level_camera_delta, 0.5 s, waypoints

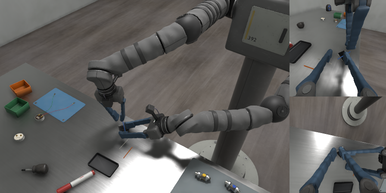R -86 783 733, 21 97 9, 96 -19 -21, 8. L -57 799 677, -85 47 25, 33 8 94, 40. Camera 826, 1 67 74, 100 -2 0

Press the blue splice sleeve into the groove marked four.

R495497483517577503528 L500502500500500500501
